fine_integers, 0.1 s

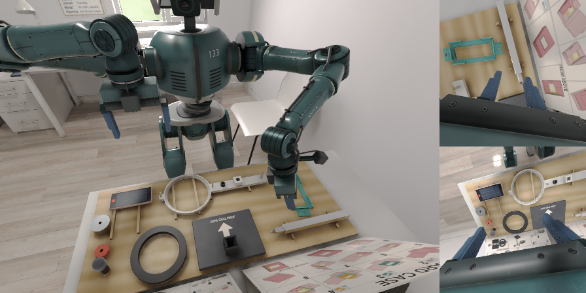R 378 -174 347, 0 0 -100, 0 100 0, 110. L 537 190 168, 13 33 -93, 88 -46 -5, 44. Base. Camera 815 -89 659, -72 18 -67, 23 97 1
37801,-17410,34742,-3,31415,-7,11000,53730,18999,16798,-24752,-14820,-4191,4363,0,0,0

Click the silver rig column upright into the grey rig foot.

37815,-17428,34726,-2,31420,7,11000,55117,18775,12654,-21634,-17658,-4791,4363,-12,-16,0
